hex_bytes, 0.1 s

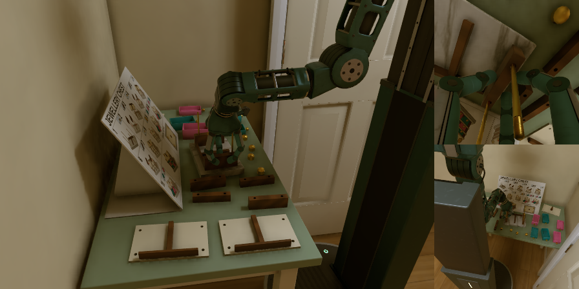R 10 471 758, -2 100 0, 24 1 -97, 30, tips 0 -25 152, 19 11 151, -20 11 152. Base. Camera 1331, 0 49 87, 100 1 0

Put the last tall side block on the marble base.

800800800800800800CA7800800800800800800800800800800800800
